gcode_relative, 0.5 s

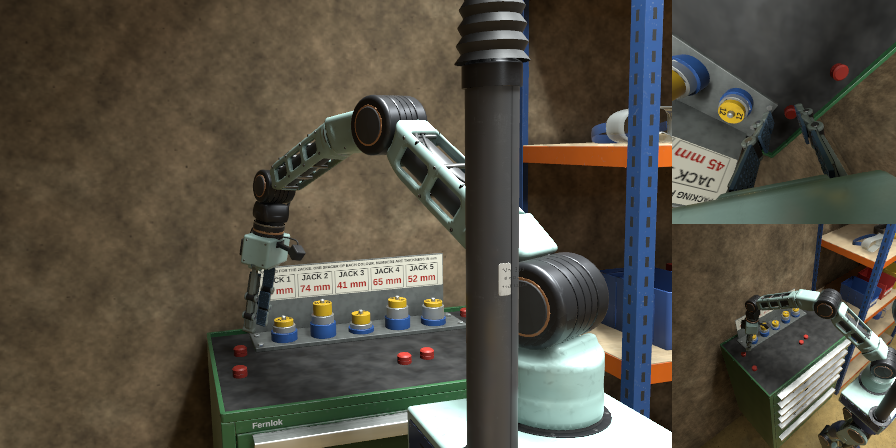R 625 302 79, 12 16 -98, -82 58 0, 40. Base. Camera -647 432 440, 96 -23 -13, -24 -97 -3

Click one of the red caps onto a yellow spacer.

G91 G1 X7.3 Y28.4 Z-21.0 A0.0 B0.0 C2.2 S39.9
